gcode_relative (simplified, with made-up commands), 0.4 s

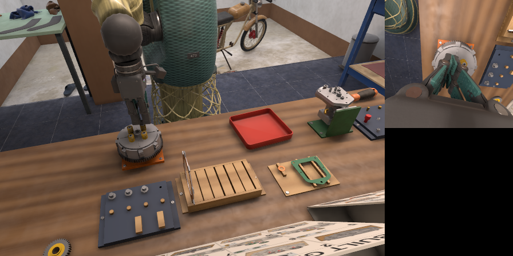R 708 -306 114, 0 0 -100, 97 -23 -1, 1. Base. Camera 1266 -307 529, -73 19 -65, 29 96 -4

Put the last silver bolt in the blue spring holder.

G91 G1 X0.0 Y0.0 Z0.0 A0.2 B-0.4 C48.3 S0.0
